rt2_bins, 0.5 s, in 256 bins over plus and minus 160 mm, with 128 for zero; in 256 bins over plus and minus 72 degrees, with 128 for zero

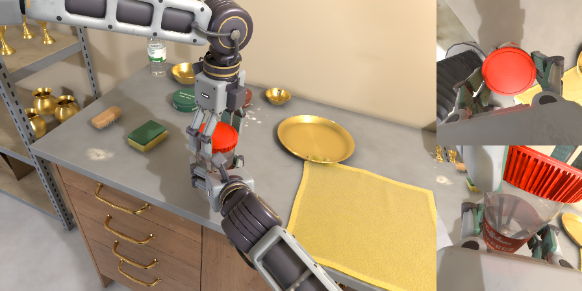R 665 -20 992, 72 61 -33, 65 -76 1, 77. L 660 -25 1077, -1 0 -100, 97 -25 -1, 88. Camera 201 -215 1480, 71 28 -65, 41 -91 5

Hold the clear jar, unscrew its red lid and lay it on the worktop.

0 128 128 128 128 128 128 105 128 128 128 128 127 206 77
